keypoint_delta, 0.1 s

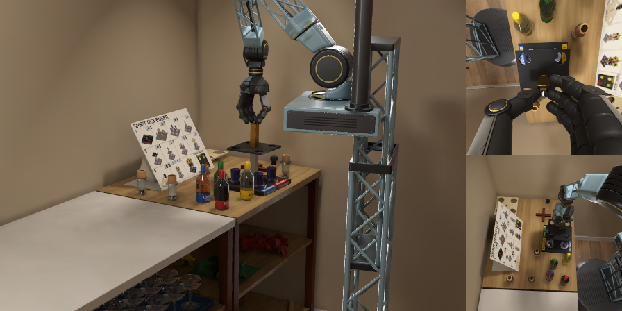R 91 541 2798, -1 100 0, -80 0 60, 12, tips 0 -20 175, 30 17 177, 0 15 176, -30 16 177. Base. Camera 827, 0 24 97, 100 -1 0

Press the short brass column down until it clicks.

R501510499504500497496500503t500500501i500502501m500502502r500501501
